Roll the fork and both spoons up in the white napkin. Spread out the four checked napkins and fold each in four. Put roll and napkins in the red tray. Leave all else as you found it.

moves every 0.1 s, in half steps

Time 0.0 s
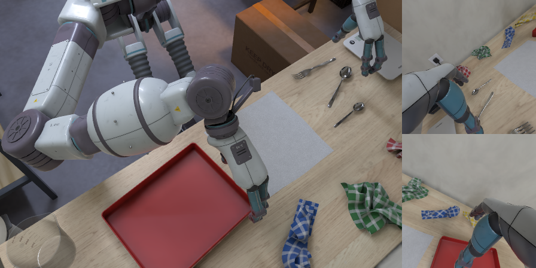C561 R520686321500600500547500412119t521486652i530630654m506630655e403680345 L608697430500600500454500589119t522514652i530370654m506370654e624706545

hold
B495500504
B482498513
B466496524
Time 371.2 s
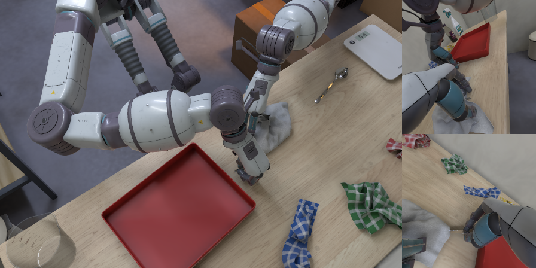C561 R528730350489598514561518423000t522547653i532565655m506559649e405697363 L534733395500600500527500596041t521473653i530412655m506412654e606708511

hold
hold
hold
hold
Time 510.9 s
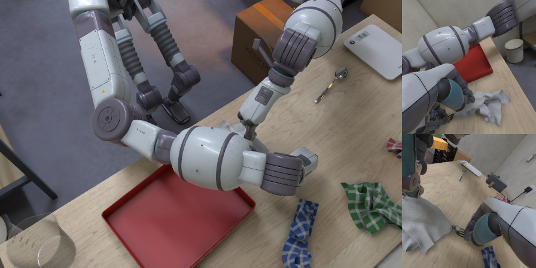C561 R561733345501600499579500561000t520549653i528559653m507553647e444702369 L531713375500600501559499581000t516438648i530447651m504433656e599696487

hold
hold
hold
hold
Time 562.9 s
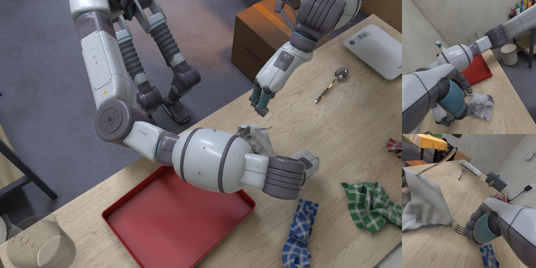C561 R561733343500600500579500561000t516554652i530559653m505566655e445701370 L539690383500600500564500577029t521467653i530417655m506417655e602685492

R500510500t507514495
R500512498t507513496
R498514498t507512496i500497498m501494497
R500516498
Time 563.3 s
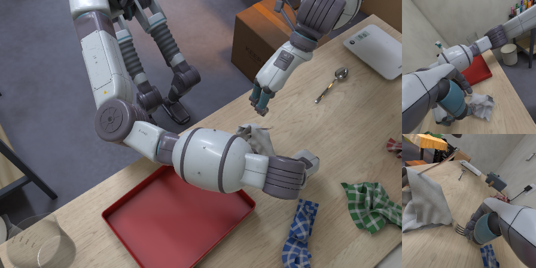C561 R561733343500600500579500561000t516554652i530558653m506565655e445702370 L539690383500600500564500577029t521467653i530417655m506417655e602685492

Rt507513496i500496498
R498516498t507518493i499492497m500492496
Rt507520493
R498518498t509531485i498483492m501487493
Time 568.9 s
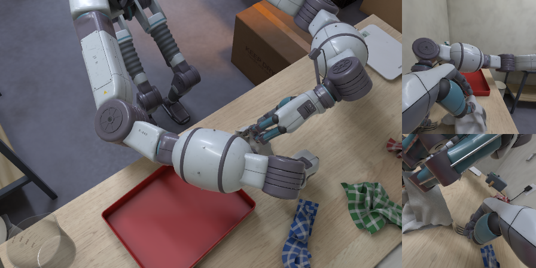C561 R561733343501600500579500561000t516556651i530555652m504565654e445702370 L536705372443580517554521582022t521463653i530421654m506421654e595710486

hold
hold
hold
hold
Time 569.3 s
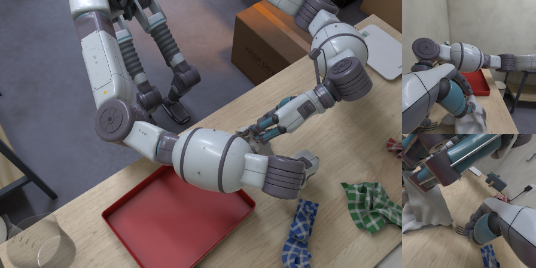C561 R561733343501600500579500561000t516556651i530555652m504565654e445702370 L536705372443580517554521581022t521463653i530421654m506421654e595710486

hold
hold
hold
hold
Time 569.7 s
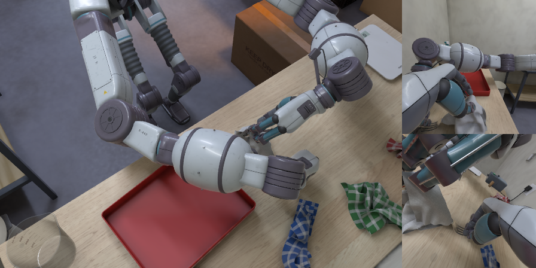C561 R561733343501600500579500561000t516556651i530555652m504565654e445702370 L536705372443580517554521581022t521463653i530421654m506421654e595710486

hold
hold
hold
hold
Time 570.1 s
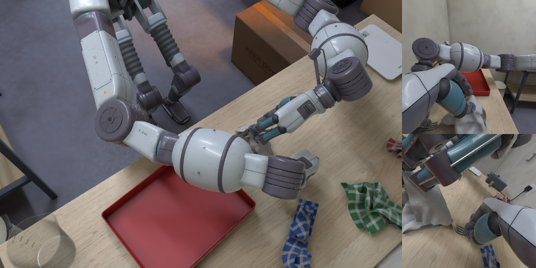C561 R561733343501600499579500561000t516556651i530555652m504565654e445702370 L536705372443580517554521581022t521463653i530421654m506421654e595710486

hold
hold
hold
hold
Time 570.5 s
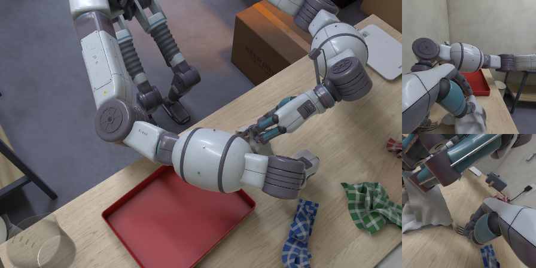C561 R561733343501600500579500561000t516556651i530555652m504565654e445702370 L536705372443580517554521581022t521463653i530421654m506421654e595710486

hold
hold
hold
hold
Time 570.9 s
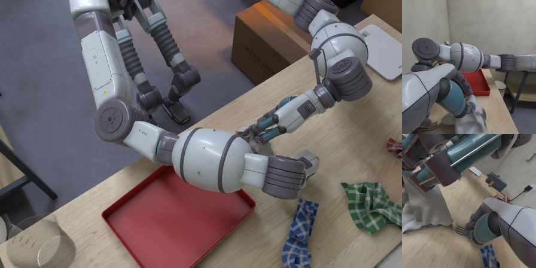C561 R561733343501600499579500561000t516556651i530555652m504565654e445702370 L536705372443580517554521581022t521463653i530421654m506421654e595710486

hold
hold
hold
hold
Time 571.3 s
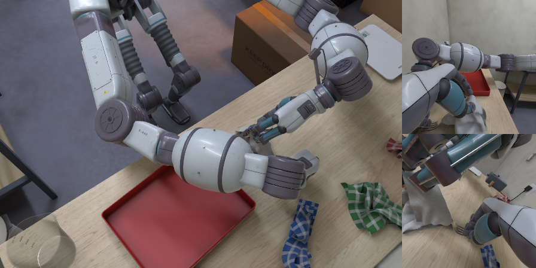C561 R561733343501600499579500561000t516556651i530555652m504565654e445702370 L536705372443580517554521581022t521463653i530421654m506421654e595710486

hold
hold
hold
hold
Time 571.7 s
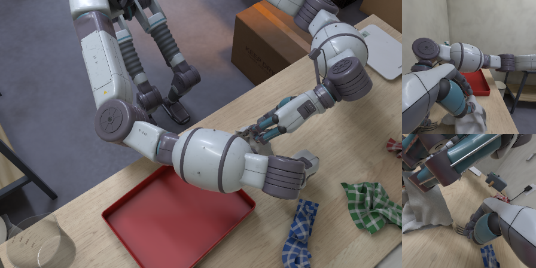C561 R561733343501600499579500561000t516556651i530555652m504565654e445702370 L536705372443580517554521581022t521463653i530421654m506421654e595710486

hold
hold
hold
hold
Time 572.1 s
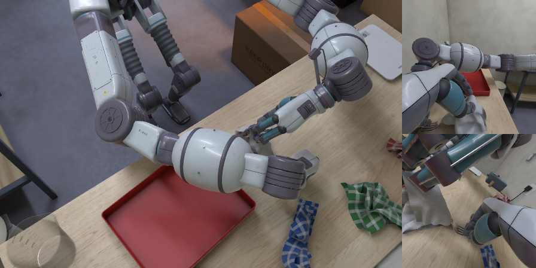C561 R561733343501600499579500561000t516556651i530555652m504565654e445702370 L536705372443580517554521581022t521463653i530421654m506421654e595710486

hold
hold
hold
hold
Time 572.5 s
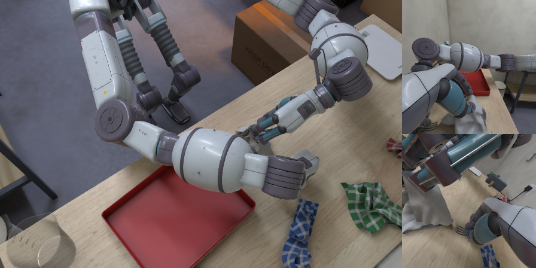C561 R561733343501600499579500561000t516556651i530555652m504565654e445702370 L536705372443580517554521581022t521463653i530421654m506421654e595710486

hold
hold
hold
L502504500
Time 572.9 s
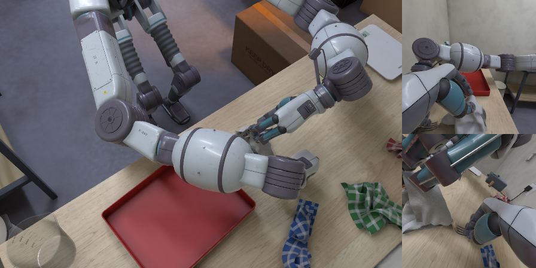C561 R561733343501600499579500561000t516556651i530555652m504565654e445702370 L536705372443580517554521581022t521463653i530421654m506421654e595710486

L504506500
L506506503
L506506503
L504506502
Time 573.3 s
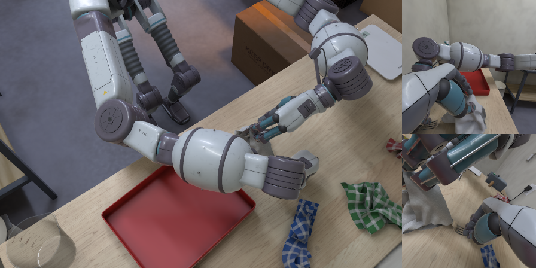C561 R561733343501600500579500561000t516556651i530555652m504565654e445702370 L537705373443580517554521582022t521463653i530421654m506421654e595711487

L504508502
L504508502
L506506501
L504504500
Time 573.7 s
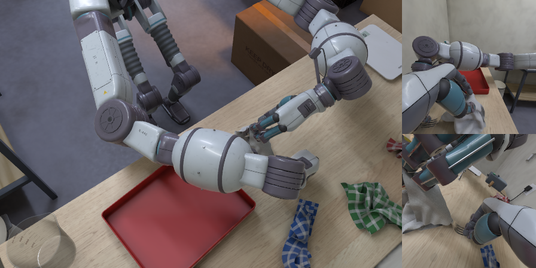C561 R561733343501600499579500561000t516556651i530555652m504565654e445702370 L537706374443580517554521581022t521463653i530421654m506421654e595712488

hold
L502504498
hold
hold
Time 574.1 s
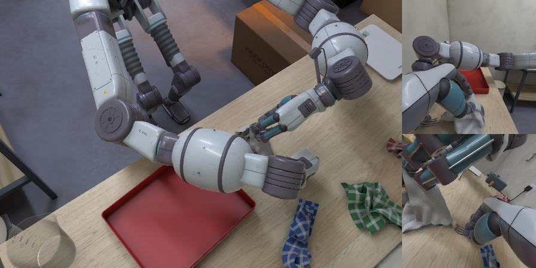C561 R561733343501600499579500561000t516556651i530555652m504565654e445702370 L537706374442580517554521582022t521463653i530421654m506421654e595712488

hold
hold
hold
hold
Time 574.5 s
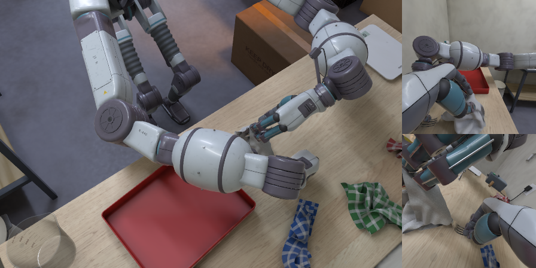C561 R561733343501600499579500561000t516556651i530555652m504565654e445702370 L537706374442580517554521582022t521463653i530421654m506421654e595712488

hold
hold
hold
hold
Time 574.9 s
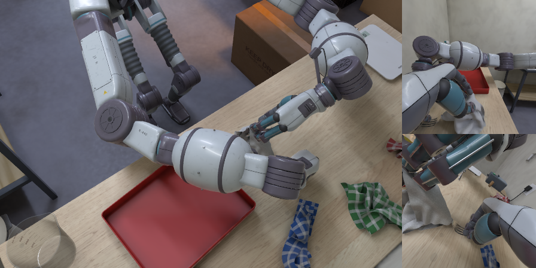C561 R561733343501600499579500561000t516556651i530555652m504565654e445702370 L537706374442580517554521582022t521463653i530421654m506421654e595712488

hold
hold
hold
hold
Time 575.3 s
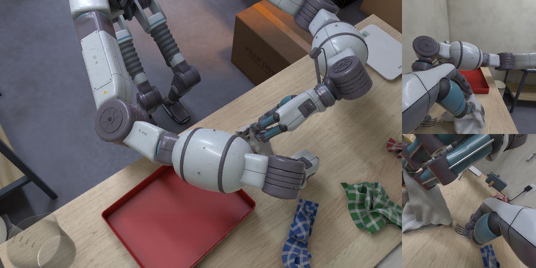C561 R561733343501600499579500561000t516556651i530554652m504565654e445702370 L537706374442580517554521582022t521463653i530421654m506421654e595712488

L500506498498500498500
L498508500
L498508502496500496500
L496510502496500496500
